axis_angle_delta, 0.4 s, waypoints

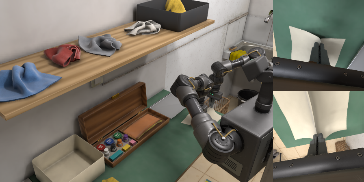R 504 -319 58, 0 0 -100, 98 18 0, 3. L 465 -114 58, 0 0 -100, 98 19 0, 3. Base. Camera -331 991 1060, 67 -53 -52, -62 -79 0

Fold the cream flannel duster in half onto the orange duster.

right position: 0.0 0.0 0.6; rotation: -0.17 0.00 0.98 0.1; gripper: 0.3
left position: -0.1 0.0 0.6; rotation: 0.94 0.34 -0.09 0.1; gripper: 0.6
